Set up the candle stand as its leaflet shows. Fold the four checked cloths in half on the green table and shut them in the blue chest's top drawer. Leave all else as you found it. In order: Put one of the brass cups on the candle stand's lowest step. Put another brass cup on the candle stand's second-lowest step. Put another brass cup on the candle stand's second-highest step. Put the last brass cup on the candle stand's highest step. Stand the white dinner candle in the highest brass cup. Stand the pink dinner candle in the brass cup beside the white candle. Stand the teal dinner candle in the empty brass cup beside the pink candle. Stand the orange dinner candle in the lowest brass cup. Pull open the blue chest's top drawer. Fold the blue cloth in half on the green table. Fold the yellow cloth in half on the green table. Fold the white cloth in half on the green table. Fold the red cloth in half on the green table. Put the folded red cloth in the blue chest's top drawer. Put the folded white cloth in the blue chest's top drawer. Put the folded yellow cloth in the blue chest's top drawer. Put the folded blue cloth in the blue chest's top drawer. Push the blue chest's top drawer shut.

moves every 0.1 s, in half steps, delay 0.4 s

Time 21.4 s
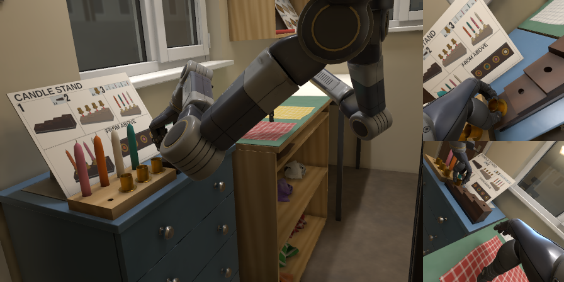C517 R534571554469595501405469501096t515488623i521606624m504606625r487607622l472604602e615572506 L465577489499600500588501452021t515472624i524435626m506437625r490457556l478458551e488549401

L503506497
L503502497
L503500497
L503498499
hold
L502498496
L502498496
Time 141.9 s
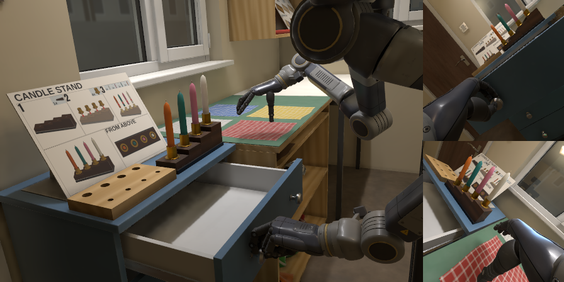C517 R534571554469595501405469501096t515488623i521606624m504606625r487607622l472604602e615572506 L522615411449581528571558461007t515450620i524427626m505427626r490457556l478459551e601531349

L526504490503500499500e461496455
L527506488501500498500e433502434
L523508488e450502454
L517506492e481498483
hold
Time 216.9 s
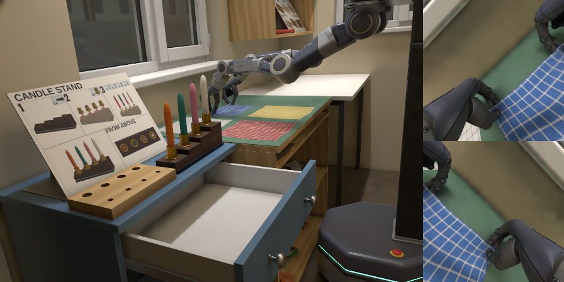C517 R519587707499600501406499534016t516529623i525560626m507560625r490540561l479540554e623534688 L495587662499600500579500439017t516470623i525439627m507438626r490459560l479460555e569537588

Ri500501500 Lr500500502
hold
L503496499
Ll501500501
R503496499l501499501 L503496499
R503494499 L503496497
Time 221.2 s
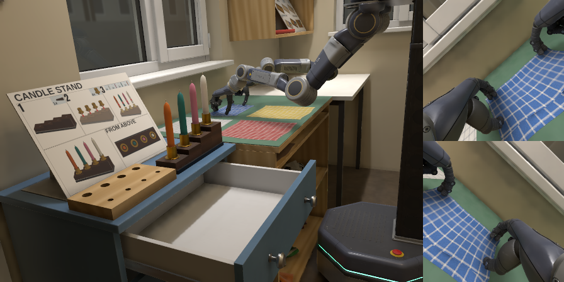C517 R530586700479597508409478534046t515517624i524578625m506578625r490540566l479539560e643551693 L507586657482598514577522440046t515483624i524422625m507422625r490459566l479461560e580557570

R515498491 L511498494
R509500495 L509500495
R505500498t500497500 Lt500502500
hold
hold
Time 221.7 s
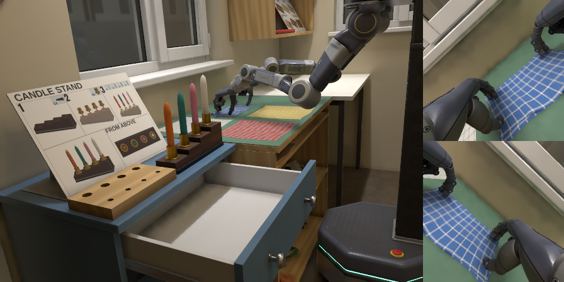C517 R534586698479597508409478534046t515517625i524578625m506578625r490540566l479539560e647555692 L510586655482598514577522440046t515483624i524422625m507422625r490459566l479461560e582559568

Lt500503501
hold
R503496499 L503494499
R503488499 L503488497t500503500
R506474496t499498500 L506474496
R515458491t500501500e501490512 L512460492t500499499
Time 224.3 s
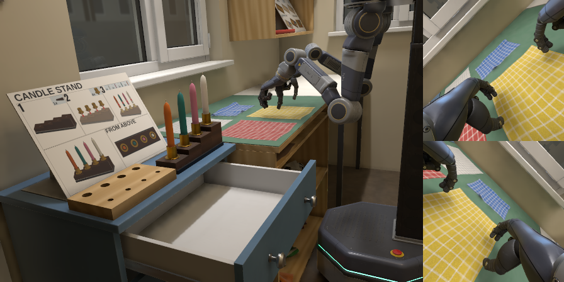C517 R588580671498600501406498534048t515515625i524578625m506578625r490540566l479539560e677572675 L562580627499600501579502439047t515484624i524422625m507422625r490459566l479461560e614575556

hold
R501500498
hold
R501502498 L503502499
R501506498 L501506498
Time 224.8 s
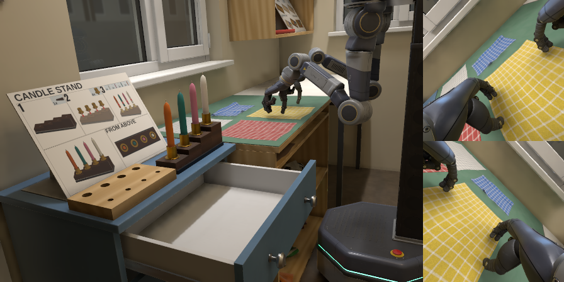C517 R591584669499600501406499534048t515515625i524578625m506578625r490540566l479539560e682575663 L565584625499600500579501439047t515484624i524422625m507422625r490459566l479461560e623576555

R502510496 L501510498
R503510497 L502510496
R503510497 L502510496
R502510496 L501510498
R501510498 L501510498
R501510498 L501510498
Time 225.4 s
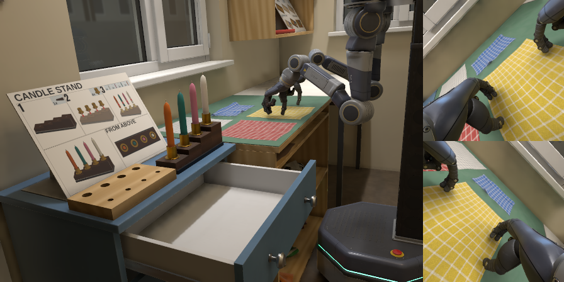C517 R591586669499600501406499534048t515515625i524578625m506578625r490540566l479539560e683575661 L565586625499600500579501439047t515484624i524422625m507422625r490459566l479461560e625576555

R501508498 L501508498
hold
hold
Rt501501500i500499500m500499500 Li500501500
R497506501t500505500i500495500m500495500 L499506502t500496500i500505500m500505500
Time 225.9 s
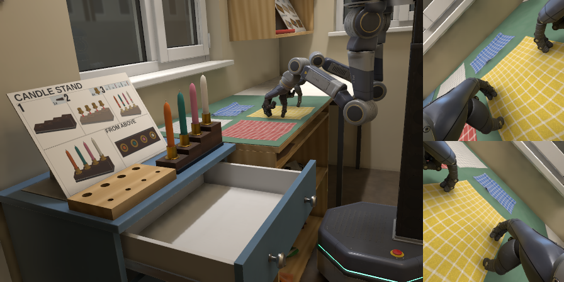C517 R591588668499600501406499534047t515516625i524578625m506578625r490540566l479539560e684576654 L565588624499600500579501439047t515484624i524422625m507422625r490459566l479461560e628576555

R495506502 L497506503
R492506503i500495500m500495500 L494506504t500495500i500505500m500505500
R489508504t500501500i500495500m500494500 L493506506t500499500i500505500m500505500
R487508505i500495500m500495500 L493506506m500505500
R489508506t500502500i500495500m500494500e497496523 L493508506t500498500i500505500m500505500
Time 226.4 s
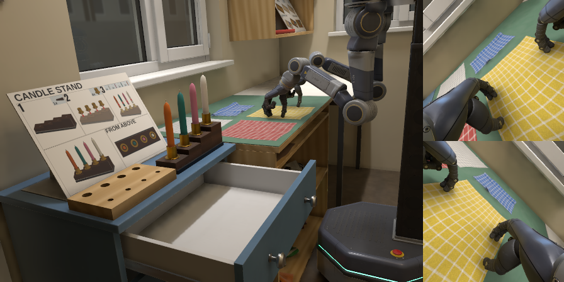C517 R591588668499600501406499534044t515516625i524575625m506576626r490540566l479539560e684576655 L565588625499600500579501439045t515485625i524425625m507424625r490459566l479461560e627576555

R489508504t500503500i500495500m500495500e500498515 L493508506t500497500i500505500m500505500
R489508504t500503500i500495500m500495500e499498508 L493508506t500497500i500504500m500505500
R489508504t500503500i500495500m500495500e498498505 L493508506t500498500i500505500m500505500
R489508504t500503500i500495500m500495500 L493508506i500504500m500505500
R489508504t500502500i500495500m500495500 L493508506t500498500i500504500m500505500
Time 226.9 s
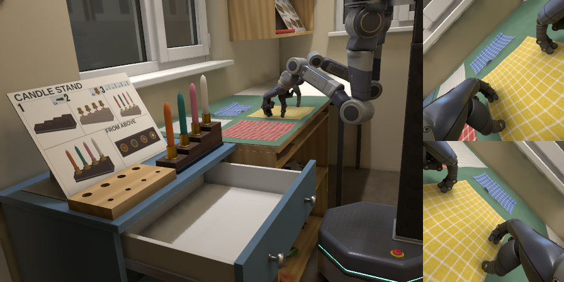C517 R590588669500600501406500534043t515509625i524566625m506567625r490540566l479539560e682575663 L563588626499600500579500439044t515491625i523433625m507431625r490459566l479461560e624576555

R492508503t500502500i500496500m500495500 L493508506i500504500m500504500
R495508502i500496500m500496500 Lt500498500i500503501m500504501
Ri500496500m500496500 Li500503501m500504501
Ri500496500m500496500 L500508500i501503500m500504500
Ri500496500m500496500 Li501504500m500505500
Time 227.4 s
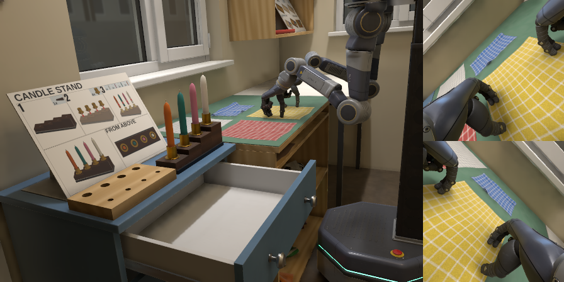C517 R587588670499600501406499534040t514503624i524557625m506558625r490540566l479539560e681574667 L562588627499600500579501439041t515496624i523441625m507439625r490459566l479461560e622575556

Ri500496500m500495500 Li500504500m500505500
Ri500495499m500495500 Li500504500m499500500
Rt500505500m500499500 Li500505499
Rt501517499i498495498m499494497r500500499l500500499 Lt500494500i500503499m500501500
Rt502530497i497491496m499488494r500500497l500500497 Lt501482499i498506498m500507498r500500499l500500499
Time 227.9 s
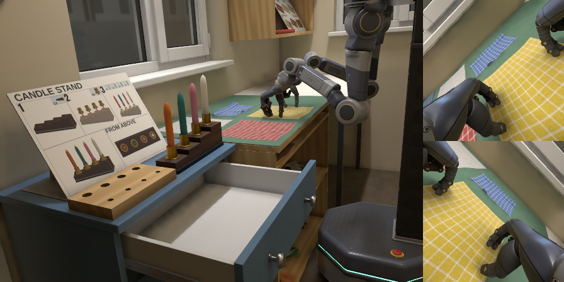C517 R586588670499600501406498534035t515503624i524552625m506553625r490540566l479539560e681574668 L561588628499600501579502439035t515495624i524447625m507444625r490459566l479461560e621575556

Rt503539493i496487494m498483491l501500497 Lt501470496i496511495m499513494r500500497l500500497
R497508503t504537492i496489495m498487494r500500497l501501497 Lt503461492i494517493m498516492
Rt503526492i498494497m499493498r500500497l501501497 Lt504464491i496513494m499513494r500500497l501500497
Rt500501501i502507503m501508506r500500503l500500503 Lt502478493m499509497r500500497
Rt501513498i500502501m501503503r500501502l500500502 Lt502480494i498506497m499509498l500500498
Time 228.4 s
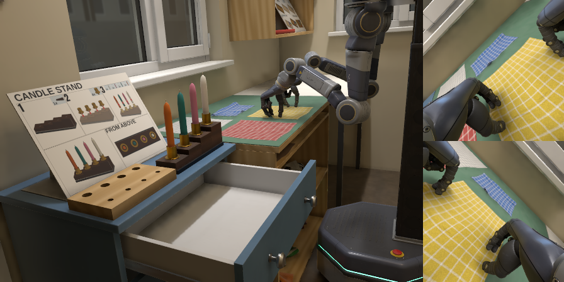C517 R587588670500600501406499534021t514509624i522544623m506546623r490540565l479539558e681574668 L561588627499600501579501439029t515492624i524450625m506446625r490459566l479461560e621575556

R497506501500500500500t503525492i498494497m500497498r500501499l500501499 Lt502479493m499508497r499500497l500500498
Rt503528490i497490495m499492495l500500498 Lt502477492l500500498
Rt503526490r500500497l500500498 Lt502476491i498507496r500499497l500499498
Rr499500497l500500498 Ll500499498
Rt503526490 Lr500499498l500499498
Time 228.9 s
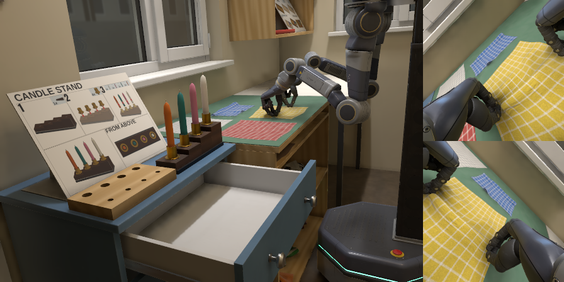C517 R587589670499600501406499534000t515530623i522543623m506541622r490540564l479539558e681574668 L561589627499600500579501439000t516470622i521460622m505460621r491460561l479461555e621575556

Rt503526489r500501497l500501498
R497500503l500501498 Lr499499499l500499499
R497494503r500501498l500501498
R498488499r500501498 Lr500499499
R501484498l500501499 Lr500499499
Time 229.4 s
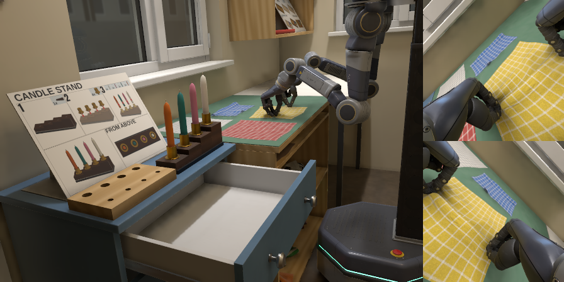C517 R587589670500600501406500534000t515535623i521542623m505538621r490541559l478540554e681574668 L561589627499600500579501439000t516468622i521459622m505460622r490459557l478459552e621575556

Rr500501499
hold
R501498498
Ri497492495m500498496
Rt503524491i498495497m500499497
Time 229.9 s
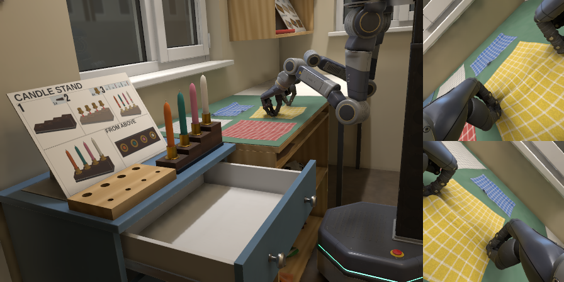C517 R587586670500600501406499534000t515536622i522543623m505539621r490542556l478542551e679573671 L561589628499600500579501439000t516468622i521459622m505460622r490457556l478458551e621575556

R500500500t502514495i499502500m500507501r500499502l501499501
R497500501t499494501i500516502m501516503r500499504l501497503
R496498500t499479503i503525502m501526505r500499506l500499505
R494498499t499478503i501522500m501526503r500499504l500499504
R494498499499500497500i500514500
R494498499t500495500i499505499r500500502l500500502
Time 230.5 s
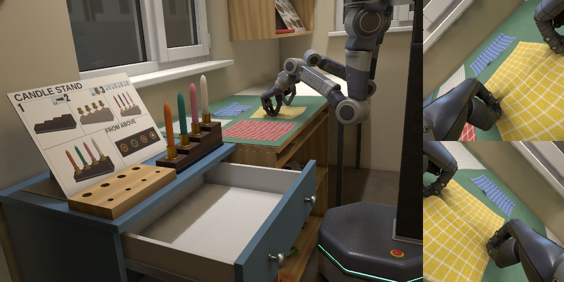C517 R587586670500600501406499534000t516540622i523548625m505544621r490542557l478542551e679573671 L561589628499600500579501439000t516468622i521459622m505460622r490457556l478458551e621575556

R493498501t500499500l500500502
R494500499r500500502
R496502500r500500502l500500501
R497504501l501500501
R498504499r500499501
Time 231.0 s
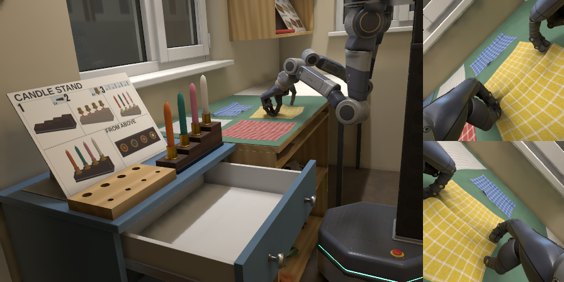C517 R585586670501600500406501534040t515519624i524574626m506574625r490541563l478540557e676572675 L561589628499600500579501439000t516468622i521459622m505460622r490457556l478458551e621575556

R501504498
Rl500499501
hold
hold
R497502501
